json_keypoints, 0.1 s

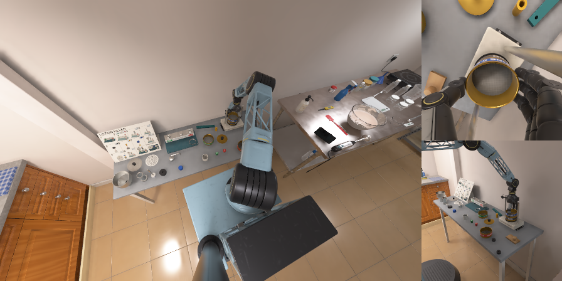R 780 -399 134, 1 -1 -100, 93 37 0, 104, tips 0 -63 178, 30 56 179, 0 64 178, -30 56 179. Camera 4 176 1201, 48 -20 -85, -39 -92 0
{"arm": {"points": [779.5, -398.4, 254.4, 723.0, -422.2, 134.1, 837.7, -376.3, 134.6], "thumb": [0.0, -63.0, 177.7], "index": [30.3, 56.3, 178.9], "middle": [0.0, 63.9, 178.3], "ring": [-30.3, 55.6, 179.0]}}

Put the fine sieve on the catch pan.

{"arm": {"points": [780.3, -399.0, 271.1, 722.1, -423.5, 150.7, 840.7, -376.1, 151.5], "thumb": [0.0, -66.0, 177.7], "index": [30.3, 59.3, 178.9], "middle": [0.0, 66.9, 178.3], "ring": [-30.3, 58.6, 179.0]}}
